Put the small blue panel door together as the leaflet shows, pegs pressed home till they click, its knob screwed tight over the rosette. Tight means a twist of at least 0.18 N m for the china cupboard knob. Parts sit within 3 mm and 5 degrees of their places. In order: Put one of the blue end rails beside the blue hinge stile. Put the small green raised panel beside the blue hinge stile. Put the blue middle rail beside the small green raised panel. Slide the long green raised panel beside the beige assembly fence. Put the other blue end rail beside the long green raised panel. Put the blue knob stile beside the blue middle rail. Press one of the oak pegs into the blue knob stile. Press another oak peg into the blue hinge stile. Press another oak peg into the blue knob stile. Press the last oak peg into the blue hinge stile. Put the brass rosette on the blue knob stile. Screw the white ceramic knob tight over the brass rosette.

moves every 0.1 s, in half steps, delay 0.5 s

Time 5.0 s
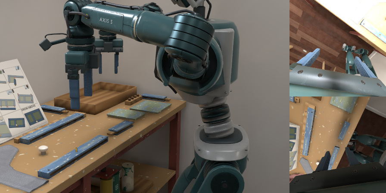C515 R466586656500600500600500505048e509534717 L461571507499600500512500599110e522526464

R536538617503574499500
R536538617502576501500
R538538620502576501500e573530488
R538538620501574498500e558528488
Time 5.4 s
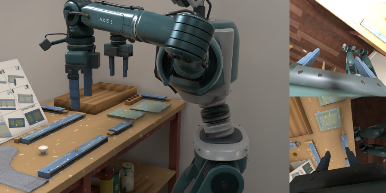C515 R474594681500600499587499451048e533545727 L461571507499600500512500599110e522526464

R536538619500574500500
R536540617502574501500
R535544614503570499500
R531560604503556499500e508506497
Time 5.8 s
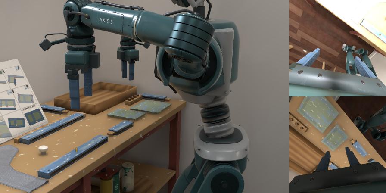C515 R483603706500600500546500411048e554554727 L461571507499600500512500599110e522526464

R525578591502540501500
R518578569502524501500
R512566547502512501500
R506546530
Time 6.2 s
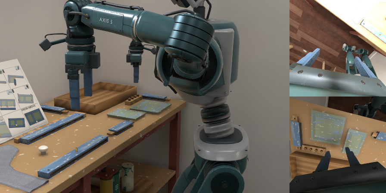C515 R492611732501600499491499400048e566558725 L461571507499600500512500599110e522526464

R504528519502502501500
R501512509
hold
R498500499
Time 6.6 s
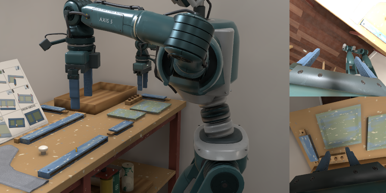C515 R498627751501600499459500409048e566559724 L461571507499600500512500599110e522526464

hold
R501500503
R508500518
R519500540503500499500
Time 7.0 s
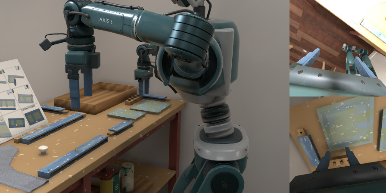C515 R500634756501600500457500410048e564558725 L461571507499600500512500599110e522526464

R530500561505498498500e501508498
R540500575505498498500e501506498
R542504580505500498500
R540508575507500498500
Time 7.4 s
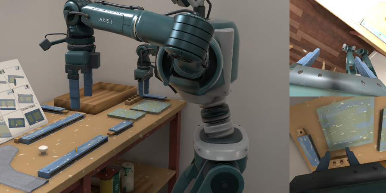C515 R500634756501600500457501410048e564558725 L461571507499600500512500599110e522526464

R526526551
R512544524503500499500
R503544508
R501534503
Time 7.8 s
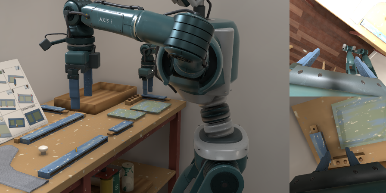C515 R506634768502600503458503409048e564559725 L461571507499600500512500599110e522526464

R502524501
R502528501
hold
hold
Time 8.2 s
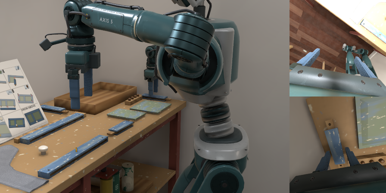C515 R512639779503600505458506410048e559557726 L461571507499600500512500599110e522526464

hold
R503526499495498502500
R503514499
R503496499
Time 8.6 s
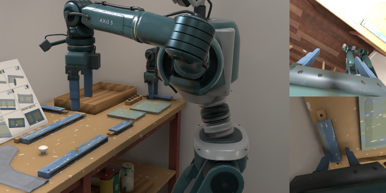C515 R512641779504600508457509410048e557556727 L461572506499600500512500599110e522526464

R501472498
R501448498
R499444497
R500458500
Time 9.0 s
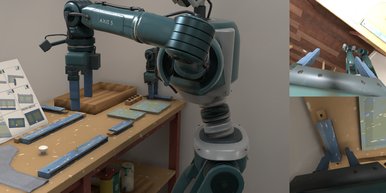C515 R512641779504600508457510410048e557556727 L461572506499600500512500599110e522526464

R500474500
R500484500
R500492500
R500498500
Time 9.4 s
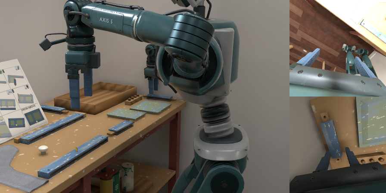C515 R512634779503600506458507410048e561557726 L461571507499600500512500599110e522526464

R500500500
hold
hold
R500498500
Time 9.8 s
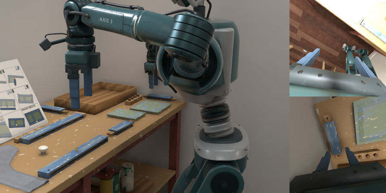C515 R512629779503600506458507410048e563557725 L461571507499600500512500599110e522526464

R500496500
R500496500
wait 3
R516512498506498496500
R534526496513496494500
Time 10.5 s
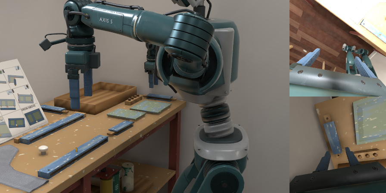C515 R512628779503600506458507410048e563557725 L461571507499600500512500599110e522526464

R537544497513498494500
R529556498510498495500
R516556502
R505546504
R497530497493500502500
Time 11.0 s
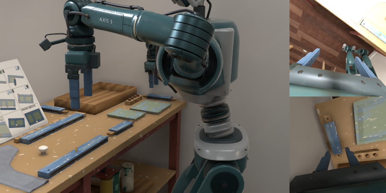C515 R513629779504600508459509409048e564557725 L461571507499600500512500599110e522526464

R495518485487500506500
R491510479484500509500
R490506477482500508500
R492502482484500507500
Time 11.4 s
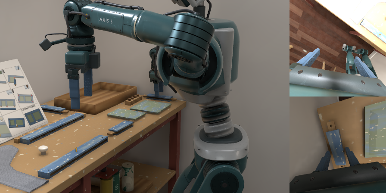C515 R520639779508599515461517410048e567557724 L461571507499600500512500599110e522526464

R495502490490500505500
R499502497
hold
hold
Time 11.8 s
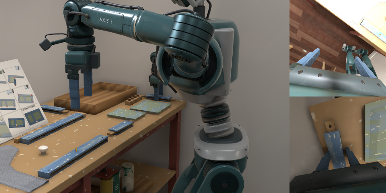C515 R519644777504600507460509409048e564557725 L461571507499600500512500599110e522526464

hold
R500500500500500500460
R502500501500500500460
R502500501500500500460
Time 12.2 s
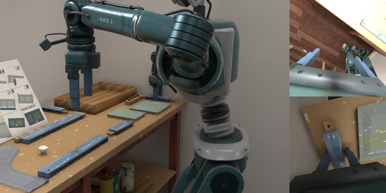C515 R517645774501600499460500408048e563557725 L461571507499600500512500599110e522526464

R500500500500500500490
R500500500500500500490
R500500500500500500490
hold
hold
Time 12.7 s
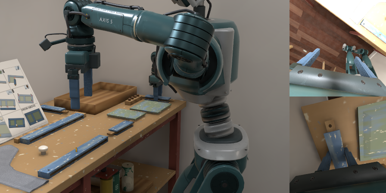C515 R517645774501600499460500408039e563557725 L461571507499600500512500599110e522526464

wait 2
R500470500
R497440497500498500500
R490416481500490500500
R478410462500478500500
R459436433500462500500
R442472407498448499500
R435494396498440499500
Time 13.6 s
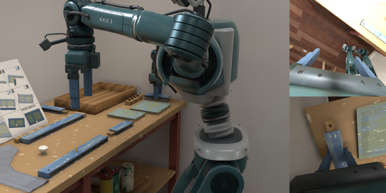C515 R517640774500600499460500408039e564557725 L461571507499600500512500599110e522526464

R432500392500438500500
R433500391500438500500e473498509
R435500391498440499500e463500512
R435500391498440499500e454498512
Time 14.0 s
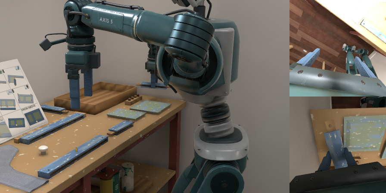C515 R511625763500600500480500402039e572556723 L461571507499600500512500599110e522526464

R435500391497440501500
R434500393499440502500
R436500394500438500500
R436500394500438500500
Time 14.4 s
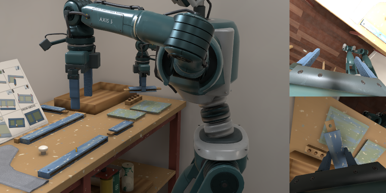C515 R496625740501600500526500403039e568555724 L461571507499600500512500599110e522526464

R434500393498440499500
R435500391498440499500
R436500394499440502500
R436500394499440502500e390488475 Le500502500
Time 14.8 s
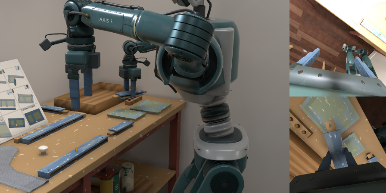C515 R482625717501600501566500425039e556554727 L461571507499600500512500599110e522526464

R436498394500440500500
R434498393500440500500
R437500392498440499500
R436498394497440501500
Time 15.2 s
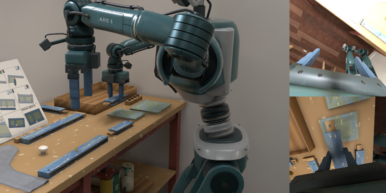C515 R467625694501600500593499463039e534552727 L461571507499600500512500599110e522526464

R436498394499440502500e405498429
R436500394499440502500e411498421
R436500394500440500500e418498413
R436500394500440500500
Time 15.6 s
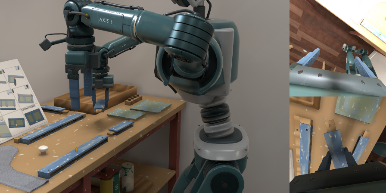C515 R453625671501600501600499508039e510550720 L461571507499600500512500599110e522526464

R436498394499442502500
R438504395499444502500
R438512399499450502500
R449524416499466502500
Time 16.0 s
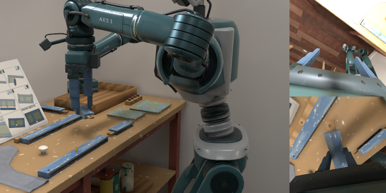C515 R439625648501600500586499551039e488550704 L461571507499600500512500599110e522526464

R462530438499480502500
R474524462499490502500
R485516479
R493508491
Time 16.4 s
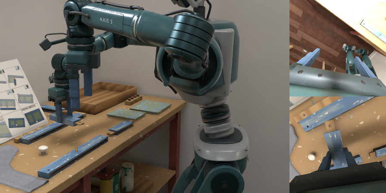C515 R425626625501600501556499583039e473552683 L461571507499600500512500599110e522526464

hold
hold
hold
hold
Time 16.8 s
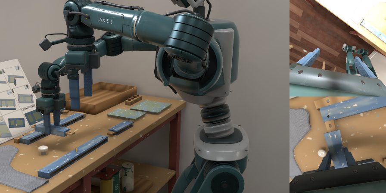C515 R417631613500600501544499590039e468558665 L461571507499600500512500599110e522526464

R499516502
R499532502
R500544500502498501500
R500548500
R500544500500500500500
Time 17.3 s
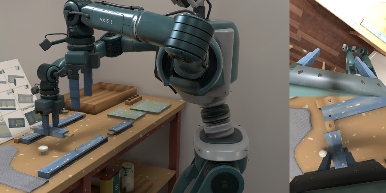C515 R417632612500600500545500590039e468558664 L461571507499600500512500599110e522526464

R495532502
R487516506
R481504510
R479500511
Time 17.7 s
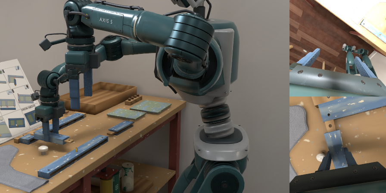C515 R417639612500600501544499590039e468562662 L461571507499600500512500599110e522526464

R477500510
R479500509
R486500508
hold
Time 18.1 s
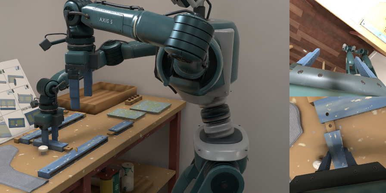C515 R415645613500600501544499590039e468566660 L461571507499600500512500599110e522526464

R497500501
hold
hold
R497500501500500500513
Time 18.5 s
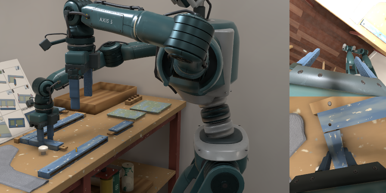C515 R410645615500600501544499590039e468567657 L461571507499600500512500599110e522526464

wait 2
R501500498
R501496498
R501488498
R503474499
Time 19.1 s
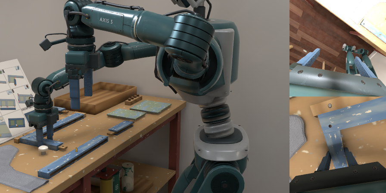C515 R410645616500600501544499590046e468567657 L461571507499600500512500599110e522526464

R505458498
R508450497
R507454498
R505466498
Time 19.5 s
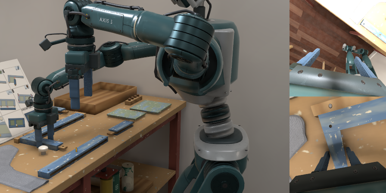C515 R410644615500600501544499590052e468567657 L461571507499600500512500599110e522526464

R503478499
R503488499
hold
hold
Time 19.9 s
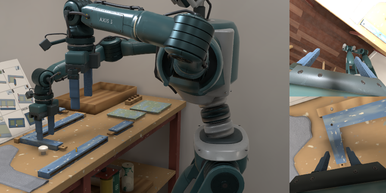C515 R411635615500600501544499590052e467562660 L461571507499600500512500599110e522526464

hold
R517500524500500500540
R536498550500500500540
R554494581500500500540
